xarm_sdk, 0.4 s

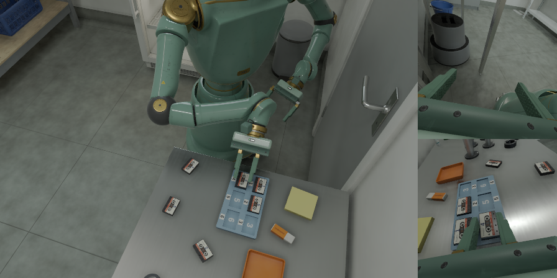R 601 -273 829, 59 -59 -55, -71 -71 0, 32. L 318 61 665, 24 -83 -51, -95 -30 4, 110. Camera 959 -561 1610, -54 27 -80, 46 89 -1
right.set_servo_cartesian([601.2, -272.7, 829.3, -180.0, -56.9, -45.2])
right.set_gripper_position(248)
left.set_servo_cartesian([317.6, 60.9, 665.2, 175.9, -59.1, -69.2])
left.set_gripper_position(850)

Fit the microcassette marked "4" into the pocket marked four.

right.set_servo_cartesian([601.3, -272.3, 823.9, -180.0, -57.0, -45.2])
right.set_gripper_position(211)
left.set_servo_cartesian([317.7, 60.8, 665.2, 176.0, -59.1, -69.3])
